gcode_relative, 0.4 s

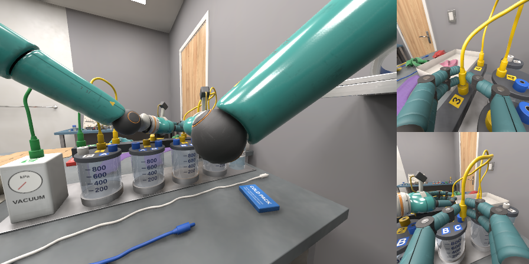R 595 120 213, 94 35 1, 35 -94 5, 7, tips 0 -12 144, 12 11 146, -12 13 146. L 729 220 177, 92 -35 -16, -37 -93 -9, 7, tips 0 12 144, 12 -12 146, -12 -12 146. Base. Camera 197 22 242, 96 24 -14, 24 -97 0

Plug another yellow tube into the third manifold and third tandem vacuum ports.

T1 G91 G1 X0.0 Y0.0 Z0.0 A0.0 B0.0 C0.0 S0.0
T2 G91 G1 X0.6 Y-0.1 Z-7.4 A0.0 B0.0 C0.0 S0.0
T2 M100 (thumb) 0.0 -6.5 -5.8
T2 M100 (index) 0.0 5.9 -3.8
T2 M100 (middle) 0.0 5.0 -4.4
